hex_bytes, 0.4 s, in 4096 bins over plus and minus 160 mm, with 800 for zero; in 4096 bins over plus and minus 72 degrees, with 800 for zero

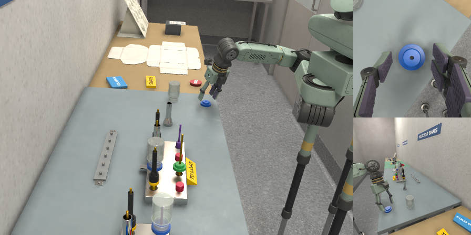R 182 666 1465, -20 94 29, 83 0 56, 59. Base. Camera 715, 3 47 88, 100 -7 0

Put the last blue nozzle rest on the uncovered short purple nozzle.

7C27F7905800800800830800800800
